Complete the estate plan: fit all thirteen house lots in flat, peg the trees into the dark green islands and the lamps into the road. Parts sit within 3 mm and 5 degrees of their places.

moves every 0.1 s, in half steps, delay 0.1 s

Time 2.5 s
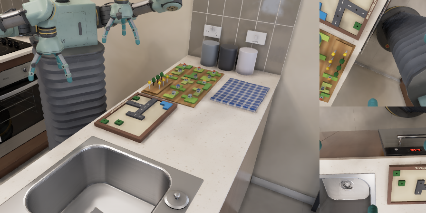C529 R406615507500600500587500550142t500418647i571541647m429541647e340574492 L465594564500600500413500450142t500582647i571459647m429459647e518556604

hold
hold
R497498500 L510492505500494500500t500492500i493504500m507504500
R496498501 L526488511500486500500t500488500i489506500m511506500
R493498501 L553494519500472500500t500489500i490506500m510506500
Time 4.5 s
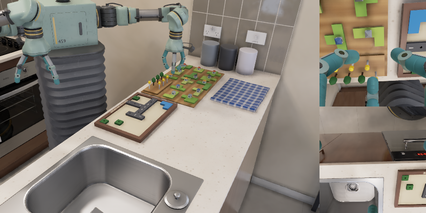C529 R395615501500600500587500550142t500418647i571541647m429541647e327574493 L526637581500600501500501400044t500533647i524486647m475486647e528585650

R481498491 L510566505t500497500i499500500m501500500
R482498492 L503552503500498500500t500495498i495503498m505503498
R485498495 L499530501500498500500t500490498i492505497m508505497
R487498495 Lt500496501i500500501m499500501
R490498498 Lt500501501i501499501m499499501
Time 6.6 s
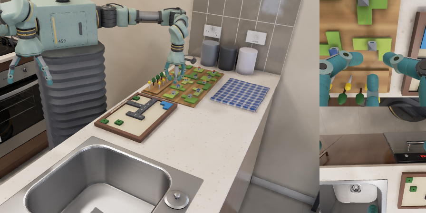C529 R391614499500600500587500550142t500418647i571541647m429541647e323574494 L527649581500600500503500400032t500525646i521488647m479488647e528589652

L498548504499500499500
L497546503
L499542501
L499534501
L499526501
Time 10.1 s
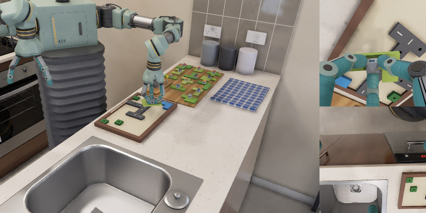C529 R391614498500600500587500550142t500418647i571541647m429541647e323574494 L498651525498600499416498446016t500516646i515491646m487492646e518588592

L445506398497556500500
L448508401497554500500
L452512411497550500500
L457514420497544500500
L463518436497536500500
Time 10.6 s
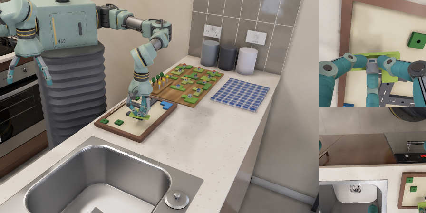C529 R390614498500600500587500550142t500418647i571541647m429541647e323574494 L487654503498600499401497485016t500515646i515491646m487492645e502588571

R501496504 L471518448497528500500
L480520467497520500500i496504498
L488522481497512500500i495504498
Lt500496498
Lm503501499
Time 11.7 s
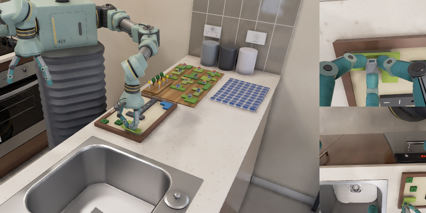C529 R390614498500600500587500550142t500418647i571541647m429541647e323574494 L481660493497600498400497503016t500515646i515491646m487492646e494591564

hold
hold
hold
hold
L500502506502500496500
L500508506500500492500
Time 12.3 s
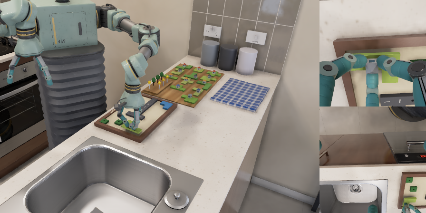C529 R390614498500600500587500550142t500418647i571541647m429541647e323574494 L482660493498600498400498503016t500515646i515491646m487492646e494591564

L500510506
L501508504i494504497
L501508504
L500508503
L501510501
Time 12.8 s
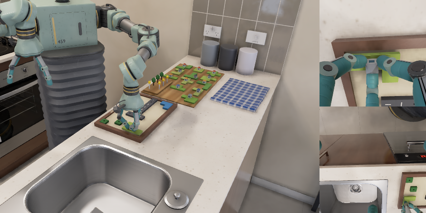C529 R390614498500600500587500550142t500418647i571541647m429541647e323574494 L482662494501600498400501503016t500515646i514490646m487492646e494592564

L501510499
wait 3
Lt500498499i497503498m501501499
Lt500499500i499501500m501500500
Lt500501500i501500500m499500500
Lt500502500i502499500m498499500
Lt500503500i503498500m497498500
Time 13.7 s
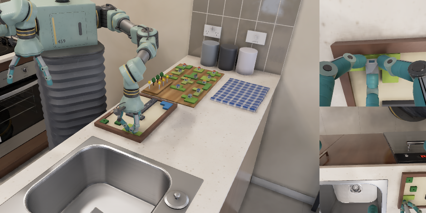C529 R390614498500600500587500550142t500418647i571541647m429541647e323574494 L482664493501600498400501503018t500516646i515490647m486491646e493593563

Lt500504500i504498500m496497500
Lt500506500m496498500
Li503499500m496498501
Lt500504501i502500500
hold
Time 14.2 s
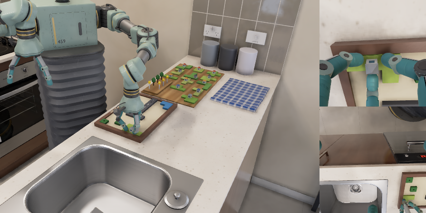C529 R390614498500600500587500550142t500418647i571541647m429541647e323574494 L482664493501600498400501503031t500523646i520488646m480488646e493593563

hold
Lm499500500
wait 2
L501480504t500501500
L501464507
L510454520500498500500
L525456539500496500500
L546462569500492500500
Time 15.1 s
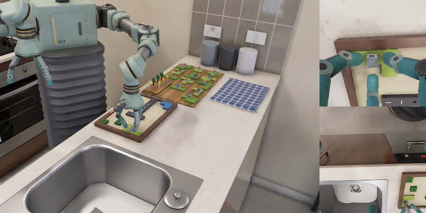C529 R390614498500600500587500550142t500418647i571541647m429541647e323574494 L483659494501600498400501502032t500524647i520488647m479488646e496589566

L562466592500488500500
L574474611500486500500
L581478621501484501500e586496609
L583484624501484501500e577496614
L585486626501484501500e568496616
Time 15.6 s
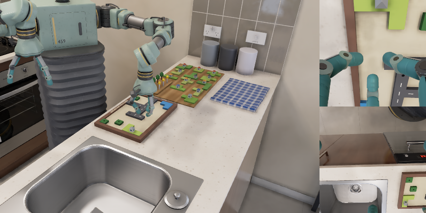C529 R391614499500600500587500550142t500418647i571541647m429541647e323574494 L498653515501600498400501493032t500524647i520488647m479488646e516586588

L585490626501484501500e560496622
L583492624501484501500
L583494624501484501500
L582496626503484500500
L582496626503484500500
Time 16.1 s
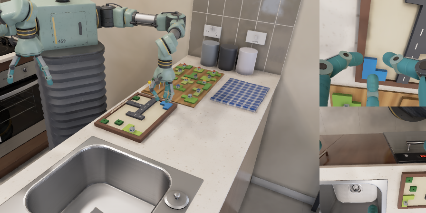C529 R391614499500600500587500550142t500418647i571541647m429541647e323574494 L517651542501600498402500481032t500524647i520488647m479488646e527585616

L583496624500484500500
L583498624500484500500
L583500624500484500500
L581502624503484500500
L581502624503482500500
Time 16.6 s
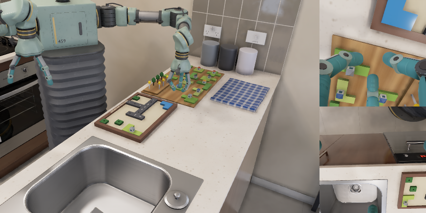C529 R391614499500600500587500550142t500418647i571541647m429541647e323574494 L534651567501600498405500470032t500524647i520488647m479488646e529585638

L582504623503482500500
L582504623500484500500
L582508623500484500500
L581508621501484499500
L574510614501486499500
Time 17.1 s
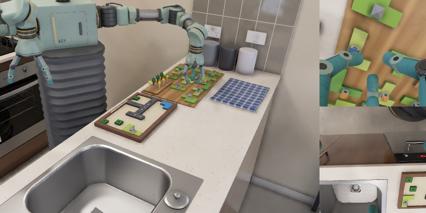C529 R391614499500600500587500550142t500418647i571541647m429541647e323574494 L553653594500600499409500458032t500524647i520488647m479488646e527586660

L566512602501488499500
L555514587501490499500
L546514571501490499500
L534516553501492499500
L524516538500494500500
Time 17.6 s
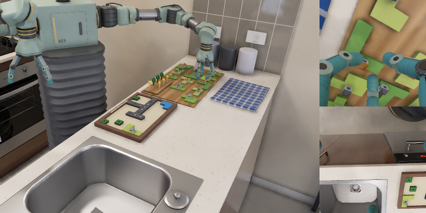C529 R391614499500600500587500550142t500418647i571541647m429541647e323574494 L569657617500600500414500449032t500524647i520488647m479488646e523588670

L512512522
hold
hold
hold
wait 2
L496496498
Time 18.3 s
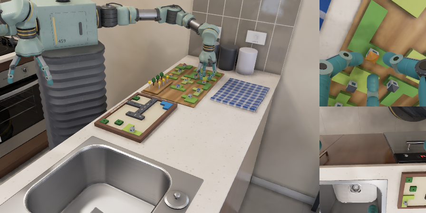C529 R391614499500600500587500550142t500418647i571541647m429541647e323574494 L572659620500600500415500447032t500524647i520488647m479488646e523588671

L494496497
hold
hold
hold
L497506500
L500514500
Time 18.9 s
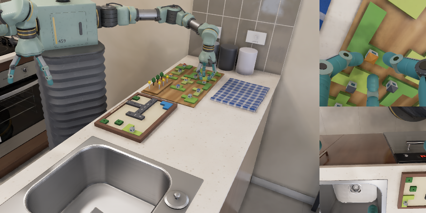C529 R391614499500600500587500550142t500418647i571541647m429541647e323574494 L572659620500600500415500447032t500524647i520488647m479488646e523588671

L500522500
L500522500t500496500i497502500m503502500
L499518501t500490500i496503500m504502500
L497512500t500495500m504502500
Lt500495500i496503500m504502500
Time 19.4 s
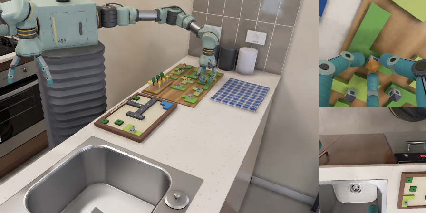C529 R391614499500600500587500550142t500418647i571541647m429541647e323574494 L572664620500600500415500447022t500517647i517490647m482490647e524589669

Lt500497500i496502500m504503500
Li496502500m504503500
Lt500498498i497501498m503502498
Lt500495497i494503496m507504496
hold
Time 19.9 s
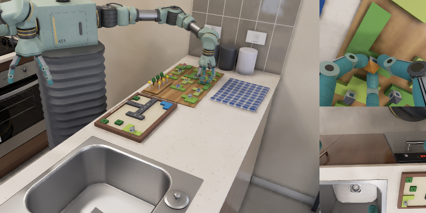C529 R391614499500600500587500550142t500418647i571541647m429541647e323574494 L572665620500600500415500447016t500516646i513492646m485491646e524589669

Lt500494498i495503498m507504497
L497494503t500496499i498501500m504503498
L497478503
L494462500t500497499i497502499m504504498
L486452488501492499500i496502498
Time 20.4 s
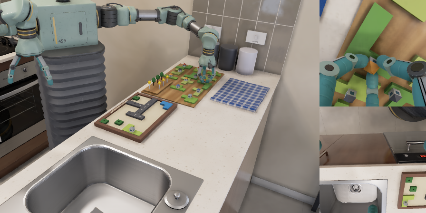C529 R391614499500600500587500550142t500418647i571541647m429541647e323574494 L572662620500600500415500447016t500515646i514492646m485491646e523589670

L476454476501482499500
L457460456500466500500
L442468439500454500500
L430474426500442500500
L424478420500438500500
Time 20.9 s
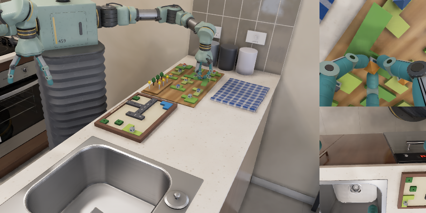C529 R391614499500600500587500550142t500418647i571541647m429541647e323574494 L563655610501600500432501427016t500515646i513493646m485491646e524588668

L420482418500434500500
Re503498500 L419484414500434500500t500495498m506505497e515492451
L420488416500432500500i495502498
L420488416499432499500
L419490417500432500500
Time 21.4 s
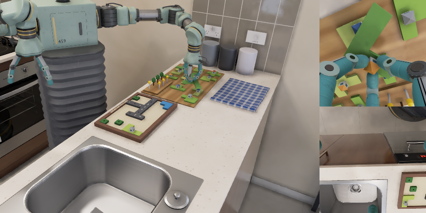C529 R391614499500600500587500550142t500418647i571541647m429541647e323573494 L546652591501600501476501403015t500515646i513493646m485491646e527587659

L418492416500434500500m507505497
L418494416500434500500
L420494416499434499500
L420496416497432500500
L420496416497432500500
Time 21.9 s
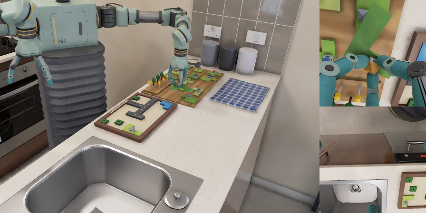C529 R391614499500600500587500550142t500418647i571541647m429541647e323573494 L528651572501600501525501403015t500515646i513493646m485491646e529588642

L419496417499432501500
L419496417500434500500
L420498416500434500500
L420498416500432500500e486510396
L420500416499432499500e479516394
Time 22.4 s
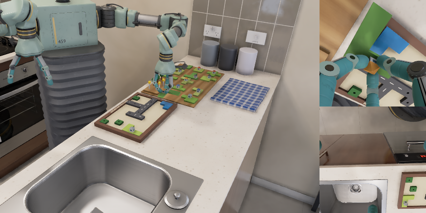C529 R391614499500600500587500550142t500418647i571541647m429541647e323573494 L511651553500600501569500428015t500515646i513493646m485491646e528591621

L420500418499432499500e474520394
L420500418499434499500e467524392
L420502418499434501500t500494497i498502499m506506496e462524396
L420502416497434500500i501500500m505507496
L422504417499432499500
